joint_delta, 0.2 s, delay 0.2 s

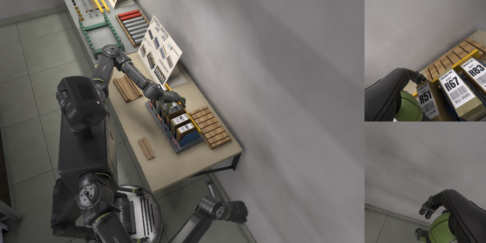R joints 109 68 -105 108 -108 61 -136, 521 -322 263, 2 1 -100, 100 1 2, 26, tips 15 26 125, 24 67 125, 6 67 125, -10 40 66, -22 39 59. L joints 82 78 -96 135 38 -74 85, 414 309 164, 6 2 -100, -95 -30 -6, 94, tips 16 8 124, 24 -102 125, 6 -101 125, -10 -42 56, -22 -42 51. Torso joints 434. Base. Camera 249 -611 1326, 13 58 -81, 98 -20 1

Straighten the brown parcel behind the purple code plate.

R500500500500500500500499t500500500i500501500m500500500r500500500l500500500 L498499499500497501502502t497512495i501493498m500493499r500501501l501500500 B500500500
